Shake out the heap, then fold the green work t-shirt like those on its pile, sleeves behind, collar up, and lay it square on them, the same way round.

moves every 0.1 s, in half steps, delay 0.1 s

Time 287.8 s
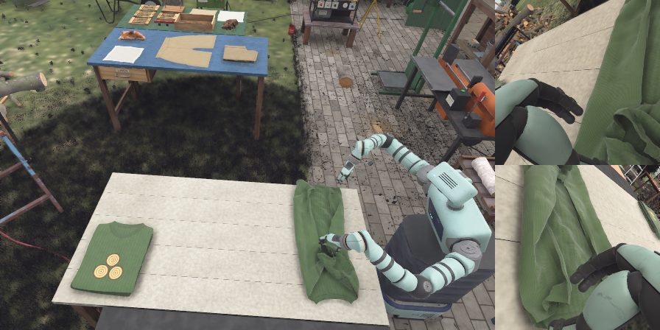C547 R644819523500600500423500436044t512511605i518568606m503568606e715799583 L604812417499600500581501441055t512494604i517427605m503427606e680797367

R510442495501510498500 L527444485501494498500
R509440493501512496500 L530444482499494497500
R509440493503512497500 L534442477498492495500
R512438492504512495500 L538442474498492495500
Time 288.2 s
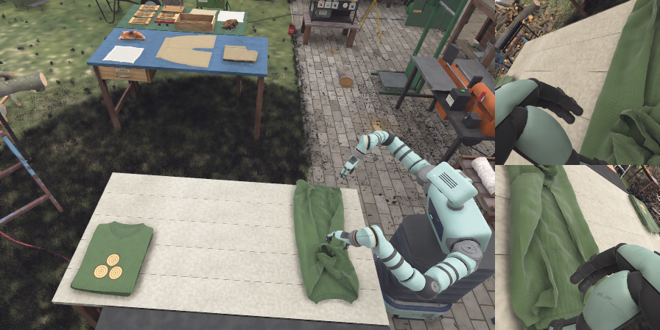C547 R645809522501600500419501442044t512511605i518568606m503568606e713792582 L609801414500600500583500444055t512494604i517427605m503427606e683791364

R512436490502514494500 L541440471498492495500
R513434488502514494500 L543440465497492492500
R513434488502514494500 L545442459497492492500
R512438485504514495500 L548446458498490495500
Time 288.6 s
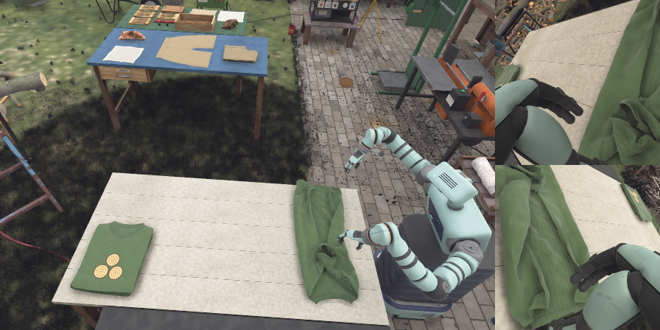C547 R648793520506600502413507452044t512511605i518568606m503568606e710784578 L619787406505600498587494450055t512494604i517427605m503427606e687783361

R513440483504514495500 L549448454498490495500
R513442483502514494500 L551452451497492492500
R513446483502512494500 L550456448496492494500
R513450483503512497500 L549460450498492495500
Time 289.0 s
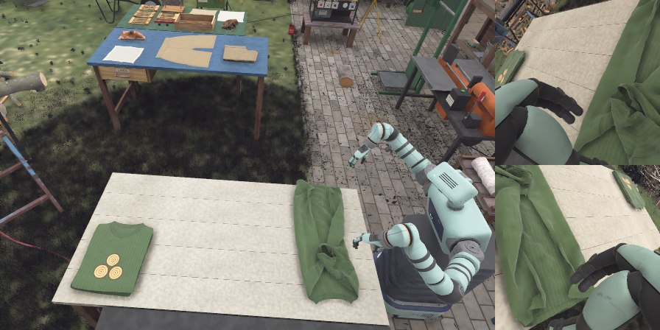C547 R650781516511599503409512461044t512511605i518568606m503568606e707775572 L629777396510599496590489457055t512494604i517427605m503427606e694776355

R513456483503512497500 L548466452498494495500
R512460485501510496500 L546470453498494495500
R511464487501510496500 L542474456498494495500
R511468489503508497500 L536480460498494495500
